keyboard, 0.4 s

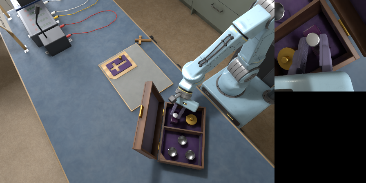R 102 815 297, -40 69 -61, -84 -1 54, 22. Camera 890, -7 89 45, 100 7 0

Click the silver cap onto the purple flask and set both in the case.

> z15
